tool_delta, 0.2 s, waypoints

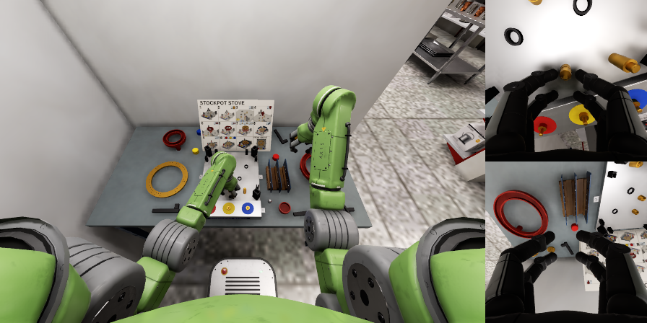R 230 503 423, 2 96 28, -100 0 7, 30, tips 18 -23 146, 18 23 147, -18 23 147, -18 -23 147. L -72 765 351, 0 100 0, 92 0 -39, 23, tips 18 20 147, 18 -19 146, -18 -20 146, -18 19 146. Base. Head 0 55. Camera 823, 0 82 57, 100 0 0

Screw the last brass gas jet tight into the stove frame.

R500500500500500500501t500500501i500500500m500500500r500500500 L503509500500500440499i500500500r500500500 B500500500
